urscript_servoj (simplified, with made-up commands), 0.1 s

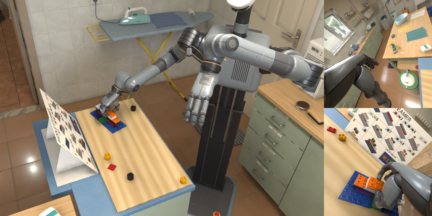R joints -47 24 25 117 29 -48 19, 228 -576 72, -3 2 -100, 80 -61 -4, 14, tips 15 25 106, 26 67 108, 6 45 64, -14 43 56. L joints 104 40 -62 76 -107 91 -124, 589 -39 539, 0 0 -100, -100 0 0, 96, tips 17 13 122, 29 -106 123, 6 -107 125, -18 -107 121. Torso joints 830. Camera 1415 115 1191, -75 -25 -62, -35 93 5
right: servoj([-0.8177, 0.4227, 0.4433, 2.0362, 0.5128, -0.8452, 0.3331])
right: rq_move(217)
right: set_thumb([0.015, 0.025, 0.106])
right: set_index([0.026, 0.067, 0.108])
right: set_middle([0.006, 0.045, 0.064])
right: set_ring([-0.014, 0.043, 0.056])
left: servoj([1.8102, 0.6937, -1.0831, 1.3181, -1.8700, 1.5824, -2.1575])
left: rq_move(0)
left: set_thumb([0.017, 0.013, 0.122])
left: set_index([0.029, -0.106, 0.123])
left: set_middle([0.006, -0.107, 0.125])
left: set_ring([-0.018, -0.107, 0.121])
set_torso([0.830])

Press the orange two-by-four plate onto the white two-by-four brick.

right: servoj([-0.8213, 0.4243, 0.4447, 2.0399, 0.5184, -0.8509, 0.3339])
right: rq_move(210)
right: set_thumb([0.015, 0.023, 0.106])
right: set_index([0.026, 0.068, 0.108])
right: set_middle([0.006, 0.044, 0.064])
right: set_ring([-0.014, 0.042, 0.057])
left: servoj([1.8122, 0.6918, -1.0827, 1.3137, -1.8695, 1.5833, -2.1598])
